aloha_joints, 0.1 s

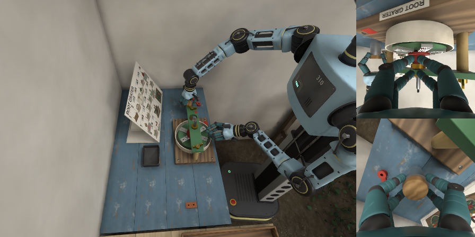R joints 67 38 -103 62 85 -57 -13, 525 -286 54, 1 0 -100, 75 66 1, 36, tips 19 -26 130, 19 26 130, -19 28 131, -19 -27 131. L joints 0 9 -64 91 -56 -52 -13, 407 -58 91, 86 -21 -47, 23 97 0, 3, tips 18 10 131, 19 -10 131, -19 -9 131, -19 10 131. Torso joints 874. Base. Camera 568 529 959, 1 -61 -79, -100 -5 2
[0.000, 0.163, -1.121, 1.586, -0.983, -0.900, -0.223, 0.03, 0.018, 0.010, 0.131, 0.019, -0.010, 0.131, -0.019, -0.009, 0.131, -0.019, 0.010, 0.131, 1.171, 0.655, -1.803, 1.088, 1.486, -0.998, -0.229, 0.32, 0.019, -0.026, 0.130, 0.019, 0.026, 0.130, -0.019, 0.028, 0.131, -0.019, -0.027, 0.131, 0.874, 0.000, 0.000, 0.000]

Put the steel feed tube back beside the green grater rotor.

[0.000, 0.163, -1.122, 1.586, -0.985, -0.900, -0.223, 0.03, 0.018, 0.009, 0.131, 0.019, -0.010, 0.131, -0.019, -0.010, 0.132, -0.019, 0.010, 0.131, 1.237, 0.727, -1.792, 1.218, 1.471, -1.065, -0.176, 0.18, 0.018, -0.011, 0.126, 0.019, 0.002, 0.121, -0.019, 0.001, 0.121, -0.019, -0.001, 0.121, 0.874, 0.000, 0.000, 0.000]
